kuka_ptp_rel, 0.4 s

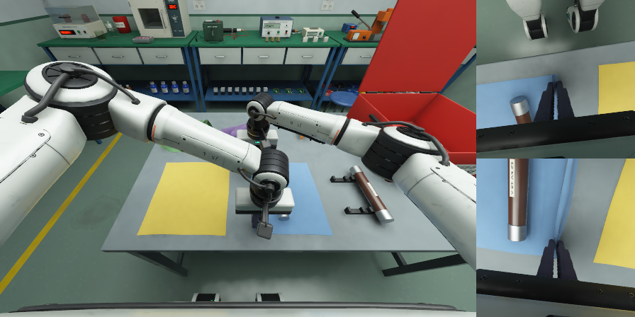R joints 77 13 -84 67 -103 88 -126, 541 -60 813, 0 0 -100, 0 100 0, 7. L joints 97 -1 -111 102 -88 68 -79, 323 -58 813, 0 1 -100, 0 100 1, 7. Torso joints 332. Base. Head 0 48. Camera 148 0 1299, 67 0 -74, 0 -100 0

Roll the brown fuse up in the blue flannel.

R: PTP_REL {A1 0.00, A2 0.32, A3 0.01, A4 0.18, A5 0.06, A6 0.07, A7 0.07}
R: GRIP(5.2)
L: PTP_REL {A1 -0.11, A2 -0.42, A3 0.13, A4 -0.40, A5 0.16, A6 0.10, A7 0.00}
L: GRIP(4.6)
